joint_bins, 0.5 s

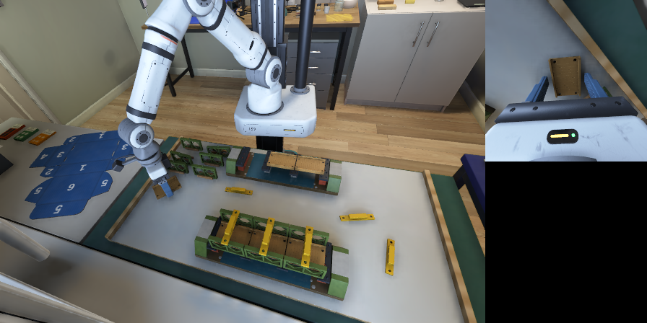R joints 32 37 102 0 41 16, 521 -282 29, 0 0 -100, -74 -67 0, 72. Torso joints 378. Camera 926 112 599, -67 -19 -72, -18 98 -10

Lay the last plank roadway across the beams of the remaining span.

128 130 128 128 127 128 109 128
